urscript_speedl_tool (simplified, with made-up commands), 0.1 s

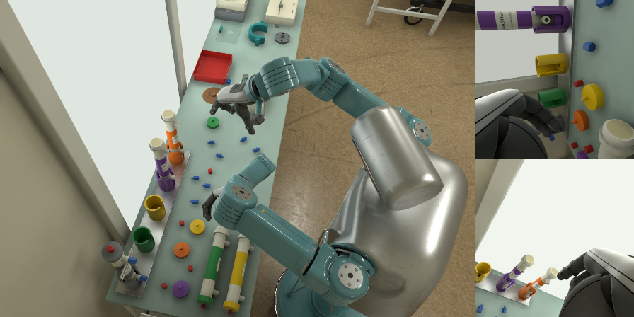R 4 753 615, 0 100 0, -85 0 53, 72, tips 15 -12 123, 16 105 124, 6 44 74. L -26 1139 519, -15 64 -75, 98 0 -20, 60, tips 15 -9 124, 21 -84 125, 4 -84 126. Base. Camera 1254, 2 83 55, 100 -3 0

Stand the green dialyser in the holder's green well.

right: speedl(in_tool([0.000, 0.000, 0.000, 0.00, 0.00, 0.00]), a=5)
right: rq_move(64)
right: set_thumb([0.000, 0.000, 0.000])
right: set_index([0.000, 0.000, 0.000])
right: set_middle([0.000, 0.000, 0.000])
left: speedl(in_tool([0.079, 0.003, 0.108, 0.00, 0.00, 0.00]), a=5)
left: rq_move(96)
left: set_thumb([0.000, 0.000, 0.000])
left: set_index([0.000, 0.000, 0.000])
left: set_middle([0.000, 0.000, 0.000])
set_base([0.000, 0.000, 0.00])
